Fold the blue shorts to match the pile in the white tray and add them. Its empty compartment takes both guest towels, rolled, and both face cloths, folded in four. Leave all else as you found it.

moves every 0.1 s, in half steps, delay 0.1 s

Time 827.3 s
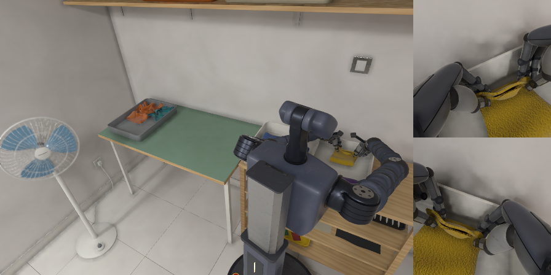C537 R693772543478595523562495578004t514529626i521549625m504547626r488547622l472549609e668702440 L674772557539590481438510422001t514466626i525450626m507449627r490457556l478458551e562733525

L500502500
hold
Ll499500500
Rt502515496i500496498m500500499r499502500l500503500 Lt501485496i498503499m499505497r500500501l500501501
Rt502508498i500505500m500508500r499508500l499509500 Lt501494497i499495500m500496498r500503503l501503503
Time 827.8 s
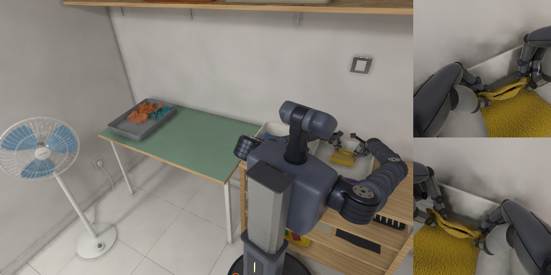C537 R693772543478595523562495578004t514529626i521549625m504547626r488547622l472549609e668703440 L674772557539590481438510422001t514466626i525450626m507449627r490457556l478458551e562733525

Rt501502498i500514501m500514500r500511500l499515501 Lt501502498i500487501m500489499r500502506l501502507
Rt501500499i499512500m500513500r500514501l500511500 Lt501504498i500490499m500489499r500501509l501501507
Ri499509499m500510500r500509500 Lt500506499i499489499m500489500l500500505
Ri500503499m500504500l501504499 Lt500504500i499495499m500491500r500500504
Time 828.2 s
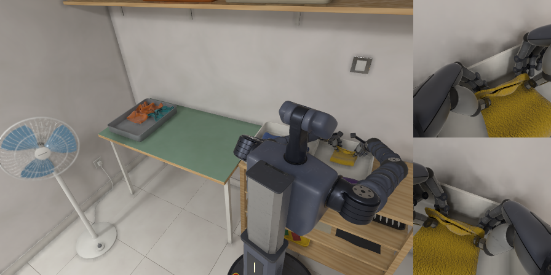C537 R693772543478595523562495578014t515532624i521561626m504560625r487558622l471562610e668703440 L674773557539590481438510422010t515466624i524440626m507442625r490460562l479461557e562733525

Rr500502499 Lt500501500i500498500m500493500l500500501
Ri500499500 Li500501500m500494500
Lm500495501
Lt500497500m500498501
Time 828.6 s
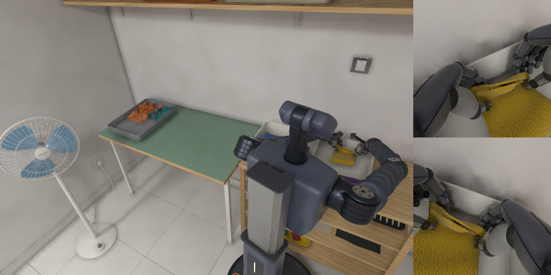C537 R693772543478595523562495578019t515531624i521564625m504564625r487564621l472566609e668703440 L674773557539590481438510422018t515469624i524436625m506435624r490460566l478461559e562733525

Lt500493499i500502500m500502500r500500498l501500499
Lt501488497i500504499m500505499r500500497l501500497
Li500504499m500505499
Lt500496499r500500497l501500497
